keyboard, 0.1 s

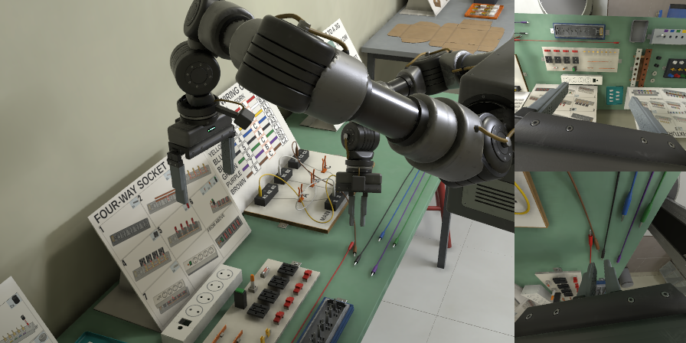R 204 916 1355, -8 88 -46, 99 0 -16, 15. L -116 568 984, 0 100 0, -62 0 -78, 110. Base. Camera 998, -2 49 87, 100 5 0

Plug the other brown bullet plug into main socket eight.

R> a1 f5 k2
